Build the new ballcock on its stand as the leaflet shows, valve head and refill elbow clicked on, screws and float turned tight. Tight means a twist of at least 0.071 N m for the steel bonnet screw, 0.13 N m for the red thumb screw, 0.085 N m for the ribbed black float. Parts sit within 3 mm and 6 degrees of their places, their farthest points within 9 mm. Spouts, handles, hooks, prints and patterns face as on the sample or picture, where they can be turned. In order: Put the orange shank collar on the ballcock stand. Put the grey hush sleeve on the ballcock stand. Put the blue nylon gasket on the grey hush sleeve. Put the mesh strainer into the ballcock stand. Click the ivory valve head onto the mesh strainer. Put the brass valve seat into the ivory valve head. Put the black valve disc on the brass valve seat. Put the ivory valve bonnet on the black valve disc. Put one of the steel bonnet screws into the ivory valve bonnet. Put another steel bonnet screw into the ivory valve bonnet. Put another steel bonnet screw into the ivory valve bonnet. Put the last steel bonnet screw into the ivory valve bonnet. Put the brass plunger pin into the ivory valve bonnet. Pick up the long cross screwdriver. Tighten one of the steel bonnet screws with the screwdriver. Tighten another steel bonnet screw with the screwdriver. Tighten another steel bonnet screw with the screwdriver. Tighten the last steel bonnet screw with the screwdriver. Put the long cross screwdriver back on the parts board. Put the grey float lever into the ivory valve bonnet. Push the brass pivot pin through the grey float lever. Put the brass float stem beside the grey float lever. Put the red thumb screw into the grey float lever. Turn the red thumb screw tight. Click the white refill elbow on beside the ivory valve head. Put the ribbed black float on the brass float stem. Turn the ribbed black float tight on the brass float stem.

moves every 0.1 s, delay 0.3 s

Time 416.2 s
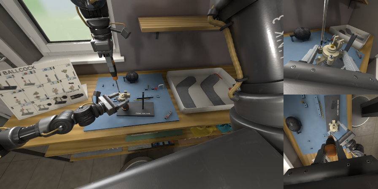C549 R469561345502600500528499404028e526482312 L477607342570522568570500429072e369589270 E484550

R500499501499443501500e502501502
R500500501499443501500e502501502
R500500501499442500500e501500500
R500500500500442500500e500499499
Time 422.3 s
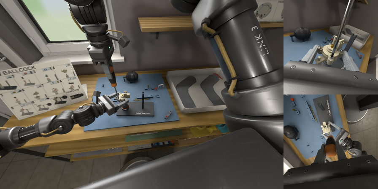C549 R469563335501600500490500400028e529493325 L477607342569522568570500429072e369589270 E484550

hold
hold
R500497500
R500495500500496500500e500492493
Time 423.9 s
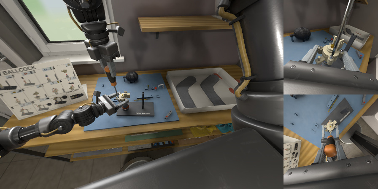C549 R469561335502600500594498466028e530480311 L477607342569522568570500429072e369589270 E484550

R500500500500443500500
R500499501499443500500e499496494
R500499501499442500500e501498499
R500500501499443500500e502500502
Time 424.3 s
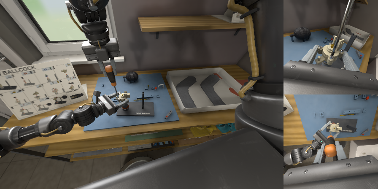C549 R469561335501600501593498536028e530477307 L477607342569522568570500429072e369589270 E484550

R500500500499443500500e501500502
R500500500499443500500e501500501
R500500500499442500500e501500500
R500500500499442500500e501500500
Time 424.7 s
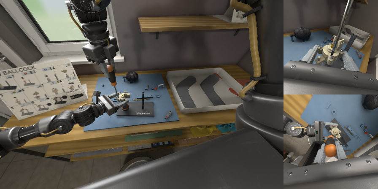C549 R469561335501600501528499596028e529476305 L477607342569522568570500429072e369589270 E484550

R500500500499442500500e501500501
R500500500499443500500e500500501
R500500500499443500500e500500500
R500499500499446500500e500500500
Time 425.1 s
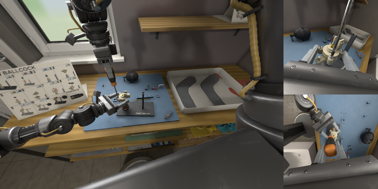C549 R469561335501600500457500590028e530476306 L477607342569522568570500429072e369589270 E484550

R500499500500465500500
R500500500500486500500
hold
hold
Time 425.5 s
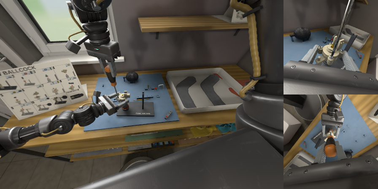C549 R469561335501600500406501535028e530476306 L477607342569522568570500429072e369589270 E484550

R500500501500500500500
hold
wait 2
R500501499
R500503499500503500500
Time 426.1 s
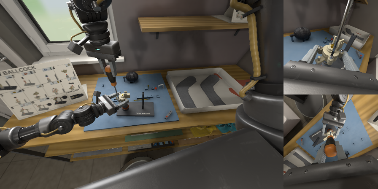C549 R469561335501600500405501530028e530476306 L477607342569522568570500429072e369589270 E484550

R500504500500508500500
R500504501500520500500
R500503500500537500500
R500503500500549500500
R500503500500554500500
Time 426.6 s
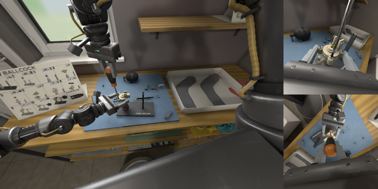C549 R469563335501600500408501538028e530476306 L477607342569522568570500429072e369589270 E484550

R500503500500554500500
R500502500501554500500
R500502501501554500500
R500502501500554500500
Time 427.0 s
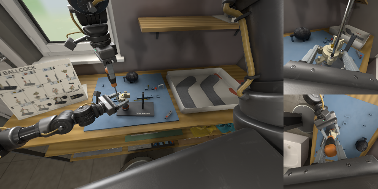C549 R469563335501600500461500592028e530480312 L477607342569522568570500429072e369589270 E484550

R500502501500555500500
R500502500501555500500
R500502500501554500500
R500502500501553500500
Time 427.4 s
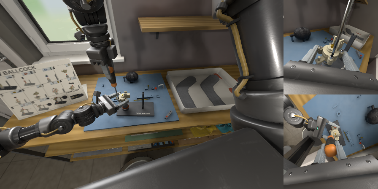C549 R469563335501600501526499597028e530483315 L477607342569522568570500429072e369589270 E484550

R500502501500554500500
R501502501500554500500
R501502500501554500500
R500502500501554500500
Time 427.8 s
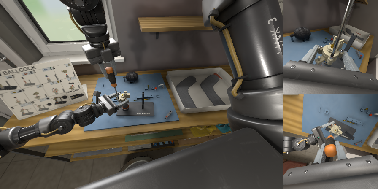C549 R469563335502600501586498552028e530487319 L477607342569522568570500429072e369589270 E484550

R500502500501555500500
R500502500500555500500
R500502501500554500500
R500502501500553500500
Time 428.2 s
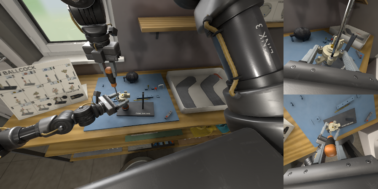C549 R469563335502600501598498478028e529491323 L477607342569522568570500429072e369589270 E484550

R500502500501554500500
R500502500501554500500
R500503500500555500500
R500502500500554500500
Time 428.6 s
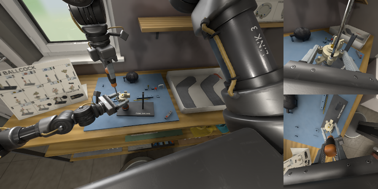C549 R469563335502600500555499417028e529493325 L477607342569522569570500429072e369589270 E484550

R500502500500554500500
R500502500500546500500
R500502500500527500500
hold
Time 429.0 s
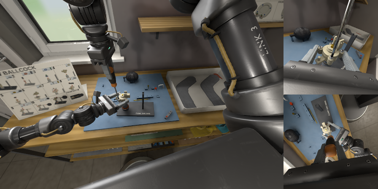C549 R469563335501600500482500402028e529493325 L477607342569522569570500429072e369589270 E484550

hold
R500497500
R499495500499496500500e499492493
R499496500499477500500e500480483
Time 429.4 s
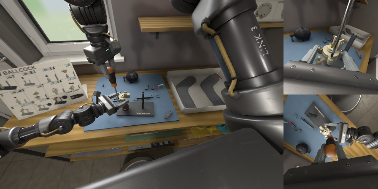C549 R469563335501600500451500413028e529493325 L477607342569522568570500429072e369589270 E484550

R500498500500456500500e501479481
R501499500500446500500
R500500501499443500500
R500500501499443500500
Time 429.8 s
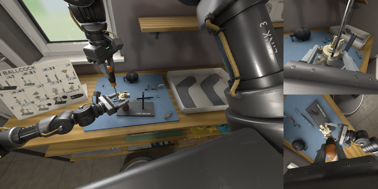C549 R469562335502600499470500405028e529490322 L477607342569522568570500429072e369589270 E484550

R500500500500442500500e501488487
R500500500500442500500
R500499500499443500500
R500500501499444500500
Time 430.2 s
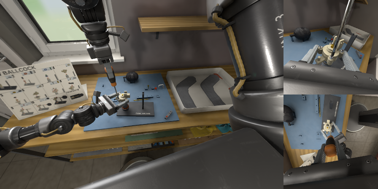C549 R469562335502600499549499413028e530484317 L477607342569522568570500429072e369589270 E484550

R500500501499444500500e501489487
R500500500499443500500
R500499500499442501500
R500500500499443501500
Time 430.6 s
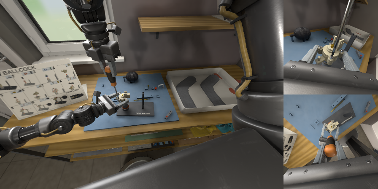C549 R469562335502600500597498476028e530480312 L477607342569522568570500429072e369589270 E484550

R500499501499443500500
R500500501500443500500e499497494
R500500500500443500500e502500500
R500500500499442500500e502501503
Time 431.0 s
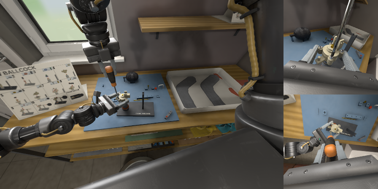C549 R469562335501600500584499555028e530477307 L477607342569522568570500429072e369589270 E484550

R500500501499442500500e501500501
R500500501499443500500e501500500
R500500500499443500500e501500500
R500499500499442500500e501500501
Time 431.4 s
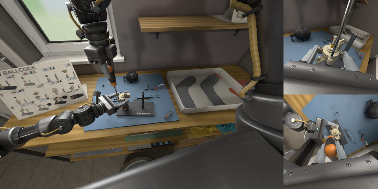C549 R469562335501600501517499599028e529476305 L477607342569522568570500429072e369589270 E484550

R500499500499442500500e500500500
R500500500499443500500e500500500
R500500500499446500500e500501501
R500500500499465500500
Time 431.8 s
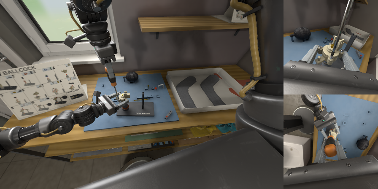C549 R469561335501600500432500573028e530476306 L477607342569522568570500429072e369589270 E484550

hold
R500500500500498500500
hold
hold
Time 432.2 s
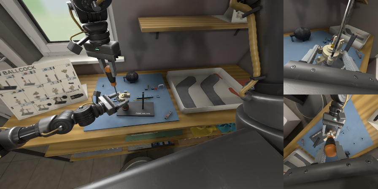C549 R469561335501600499405501531028e530476306 L477607342569522568570500429072e369589270 E484550

hold
R500501501
R500503501500503500500
R500504501500508500500
R500504500501520500500
R500503500501537500500
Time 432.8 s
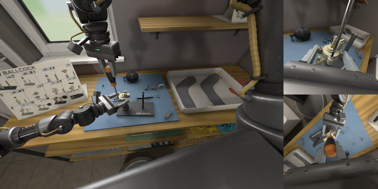C549 R469562335501600499405501531028e530476306 L477607342569522568570500429072e369589270 E484550

R500503500501549500500
R500503501500554500500
R500503501500554501500
R501502501500554501500
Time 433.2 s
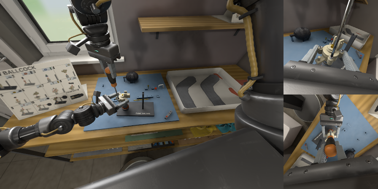C549 R469563335501600500417501556028e530477308 L477607342569522568570500429072e369589270 E484550

R500502501501554500500
R500502501500554500500
R500502500501554500500
R500502500501554500500
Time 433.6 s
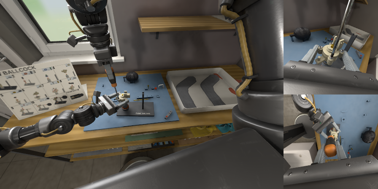C549 R469563335501600500479500598028e531481313 L477607342569522568570500429072e369589270 E484550

R500502501501554500500
R500502501500554500500
R500502501500554500500
R500502500501554500500
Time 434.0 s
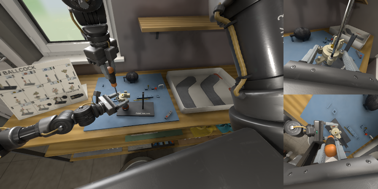C549 R469563335501600501552499585028e530485318 L477607342569522568570500429072e369589270 E484550

R500502500501554500500
R501502501501555500500
R501502501500555500500
R501502501500554500500
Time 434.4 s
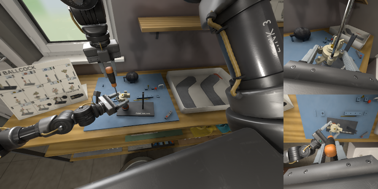C549 R469563335502600501597498526028e530489321 L477607342569522568570500429072e369589270 E484550

R500502500501554500500
R500502500501554500500
R500502500501554500500
R500503501500554500500
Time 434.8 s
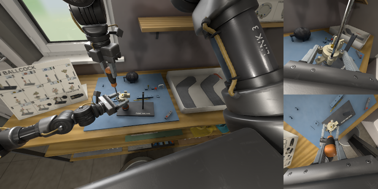C549 R470563335501600500587499451028e529493325 L477607342569522568570500429072e369589270 E484550

R500503501500554500500
R500502501500555500500
R500502500501554499500
R500503500501546499500
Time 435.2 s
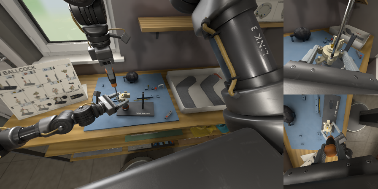C549 R470563335501600500530500405028e529493325 L477607342569522569570500429072e369589270 E484550

R500502500500527500500
hold
hold
hold
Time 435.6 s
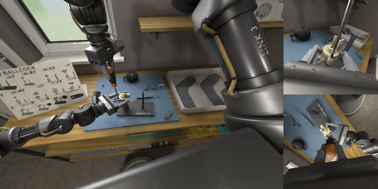C549 R469563335501600500458500409028e529493325 L477607342569522569570500429072e369589270 E484550

R500497500
R499495500500496499500e499491491
R499496500500477500500e500480482
R500499500500457500500e502480482
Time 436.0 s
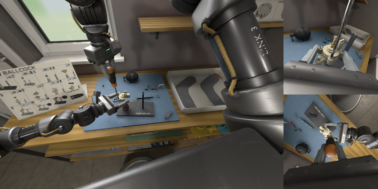C549 R470563335501600499451500413028e530493325 L477607342569522569570500429072e369589270 E484550

R501499500499445500500
R500499501499443500500
R500500501499443500500
R500500501500443500500e501488488
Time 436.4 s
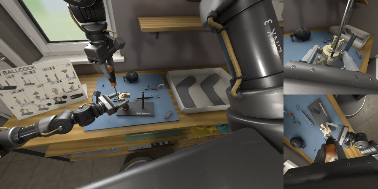C549 R469562335502600500479500402028e530487320 L477607342569522568570500429072e369589271 E484550

R500500500500443500500
R500499500500443500500
R500500500499443500500
R500500501499443500500e501490487
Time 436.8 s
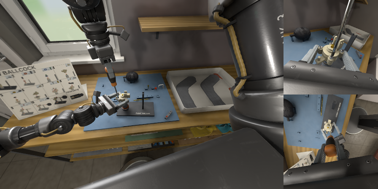C549 R469562335502600500557499418028e530483315 L477607342569522568570500429072e369589270 E484550

R500500501499443501500
R500499500499443501500
R500500500499443500500
R500500500500443500500
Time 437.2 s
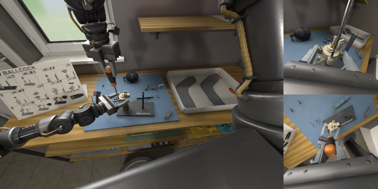C549 R469562335502600500599498486028e530479311 L477607342569522568570500429072e369589270 E484550

R500500500500443500500e500496494
R500499501499443500500e501500500
R500500501499443500500e501501503
R500500501499443500500e501500501
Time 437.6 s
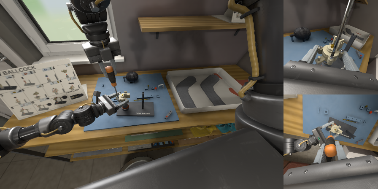C549 R469562335501600501571499571028e530476305 L477607342569522568570500429072e369589270 E484550

R500500500499442500500e501500500
R500500500499443500500e501500500
R500500500499443500500e501500501
R500500500499442500500e501500500
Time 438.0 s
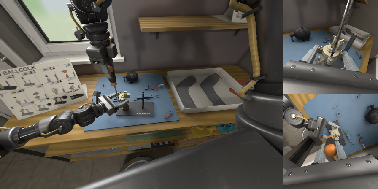C549 R469562335501600500497500600028e530476306 L477607342569522568570500429072e369589270 E484550

R500500500499442500500e500500499
R500499500500446500500e500501500
R500499500500465500500
R500500500500486500500
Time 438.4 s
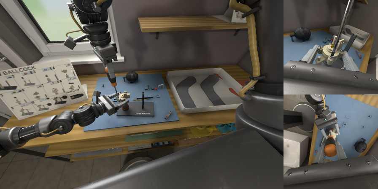C549 R469562335501600500425501566028e530476306 L477607342569522568570500429072e369589270 E484550

hold
hold
hold
hold
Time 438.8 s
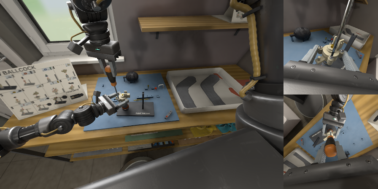C549 R469561335501600500405501530028e530476306 L477607342569522568570500429072e369589270 E484550

R500501500
R500503500500503500500
R500504500500508500500
R500504500500521500500
R500503500500537500500
R499503500500549500500
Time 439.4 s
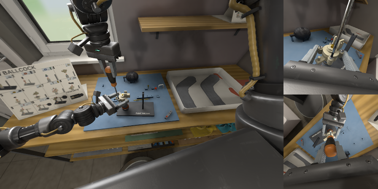C549 R469562335501600500406501533028e530476306 L477607342569522568570500429072e369589270 E484550

R500503500500553500500
R500502500500554500500
R500502500500554501500
R500502500500554501500
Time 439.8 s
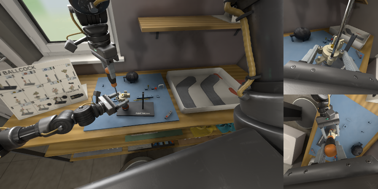C549 R469563335501600500437500577028e530478310 L477607342569522568570500429072e369589270 E484550

R500502500500554500500
R500502500500554500500
R500502500500554500500
R500502500500555500500
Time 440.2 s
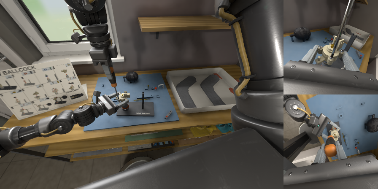C549 R469563335501600501508499600028e531482315 L477607342569522568570500429072e369589270 E484550

R500502500500554500500
R500502500500554500500
R500502500500554500500
R500502500500554500500
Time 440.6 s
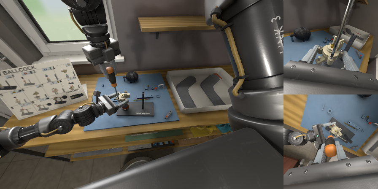C549 R469563335501600501581499559028e530487320 L477607342569522569570500429072e369589270 E484550

R500502500500554500500
R500502500500554500500
R500502500500554500500
R500502500500554500500
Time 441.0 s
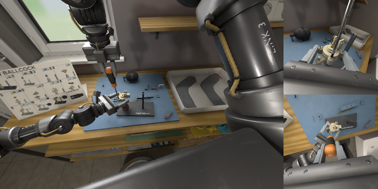C549 R469563335501600501600499497028e530490323 L477607342569522569570500429072e369589270 E484550

R500502500500554500500
R500502500500555500500
R500502500500554500500
R500503500500554500500
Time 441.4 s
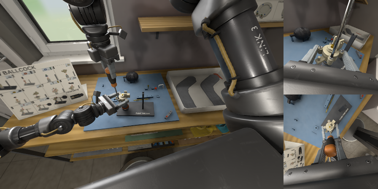C549 R469563335501600500570499428028e529493325 L477607342569522569570500429072e369589270 E484550

R499502500500554500500
R499502500500554500500
R499503500500546500500
R500503500500526500500
